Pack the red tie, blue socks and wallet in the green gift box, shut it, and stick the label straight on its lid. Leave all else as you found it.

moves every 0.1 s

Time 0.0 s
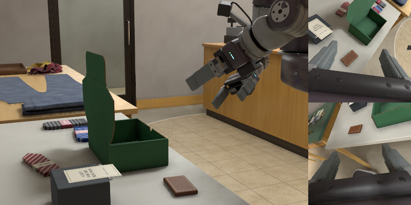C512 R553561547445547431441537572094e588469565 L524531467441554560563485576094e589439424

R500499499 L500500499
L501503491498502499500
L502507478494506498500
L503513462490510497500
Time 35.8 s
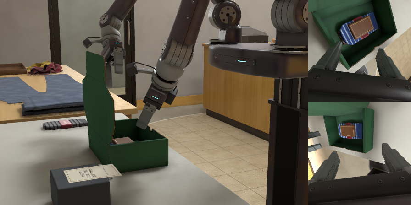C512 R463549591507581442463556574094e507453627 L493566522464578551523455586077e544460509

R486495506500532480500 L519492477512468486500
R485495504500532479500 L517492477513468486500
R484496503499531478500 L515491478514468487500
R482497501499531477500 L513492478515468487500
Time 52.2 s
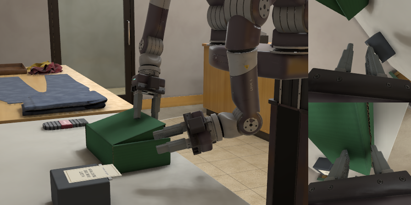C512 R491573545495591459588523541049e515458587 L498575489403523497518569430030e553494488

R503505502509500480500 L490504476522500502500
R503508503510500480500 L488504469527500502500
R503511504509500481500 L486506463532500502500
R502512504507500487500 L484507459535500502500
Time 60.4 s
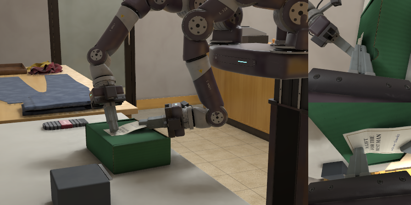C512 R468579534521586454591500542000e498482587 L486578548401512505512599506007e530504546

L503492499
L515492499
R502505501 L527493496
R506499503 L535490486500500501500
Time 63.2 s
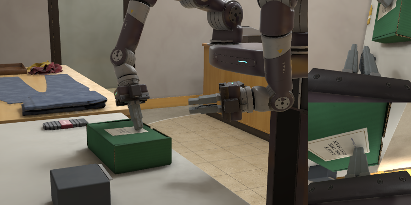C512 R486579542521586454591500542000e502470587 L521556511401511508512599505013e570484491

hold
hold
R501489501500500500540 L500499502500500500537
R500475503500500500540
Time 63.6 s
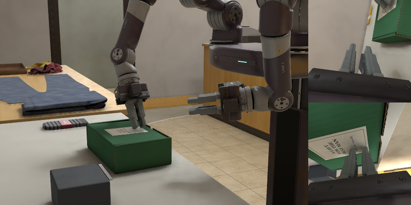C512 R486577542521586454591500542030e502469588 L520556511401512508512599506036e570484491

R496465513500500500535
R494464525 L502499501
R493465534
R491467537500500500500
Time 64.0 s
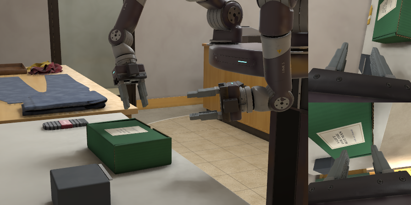C512 R484563553521587454591500542050e504457595 L521556511401511508512599506050e570484491

R491469537
R491471535
R493477528
R496483520
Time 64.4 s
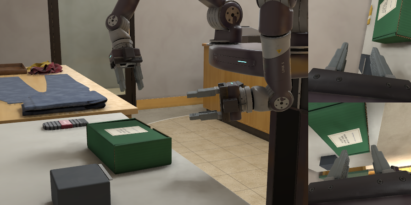C512 R480552565521587454591500542050e506448606 L521556511401511508512599506050e570484491

R498491511
hold
hold
hold
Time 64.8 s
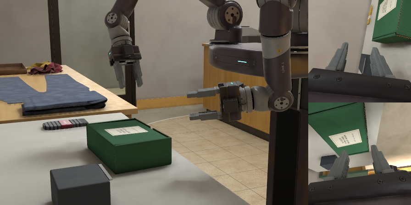C512 R480551567521587455591500542050e507446607 L521556511401512508512599506050e570484491

hold
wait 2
L502499501
hold
hold
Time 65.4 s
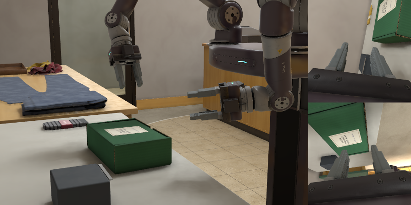C512 R480551567521587455591500542050e507446607 L521556511401512508512599506050e571484491

hold
hold
hold
hold
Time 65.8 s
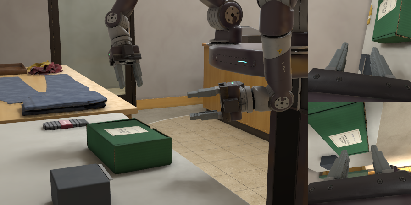C512 R480551567521587455591500542050e507446607 L521556511401512508512599506050e571484491

hold
hold
hold
hold
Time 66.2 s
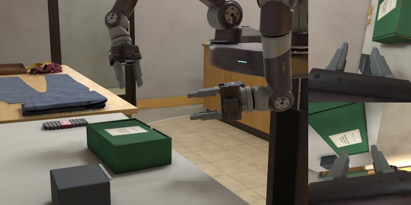C512 R480551567521587455591500542050e507446607 L521556511401512508512599506050e571484491

done
